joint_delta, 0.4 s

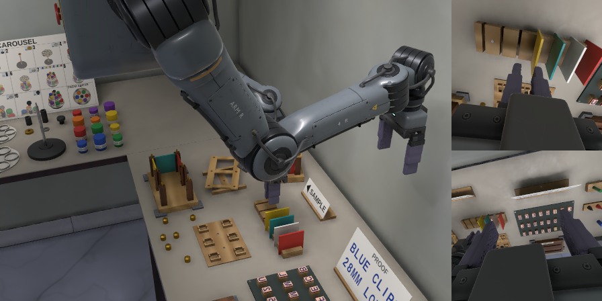R joints 24 -9 -10 79 -14 -105 27, 546 -97 368, 0 0 -100, 0 -100 0, 94. L joints 18 23 -52 67 -47 -49 90, 367 174 103, 0 0 -100, 0 -100 0, 18. Torso joints 752. Base. Camera -82 -958 1035, 23 81 -54, 96 -29 -3

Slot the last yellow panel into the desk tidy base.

R500500501500500500500500 L521459482427540518465500 B500500500
